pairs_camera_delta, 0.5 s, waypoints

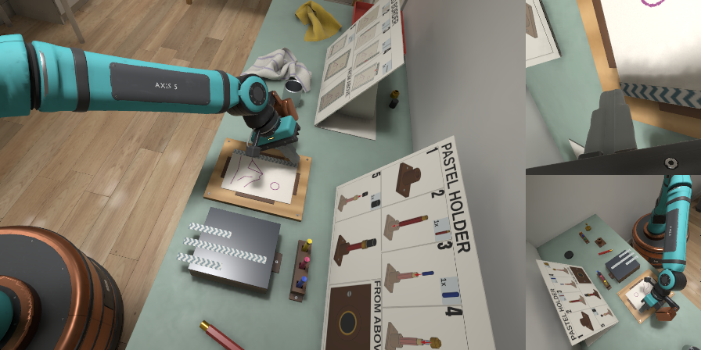R 84 -45 782, 55 57 60, -80 17 57, 0. Camera 662, 9 -55 -83

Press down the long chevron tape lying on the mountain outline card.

position x=+3 y=+10 z=+13 rotation rx=+0.0 ry=+0.0 rz=-0.1
